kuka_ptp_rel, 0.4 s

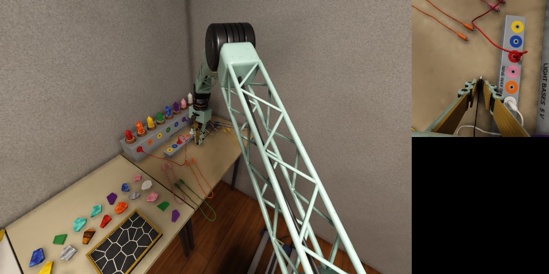R joints -12 59 76 6 50 -132, 924 224 31, -9 7 -99, 64 77 -1, 22. Torso joints 155. Base. Head -2 40. Camera 66 207 774, 77 -3 -64, -4 -100 0

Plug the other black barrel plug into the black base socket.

PTP_REL {A1 -0.01, A2 0.37, A3 -0.14, A4 0.02, A5 -0.22, A6 -0.02}
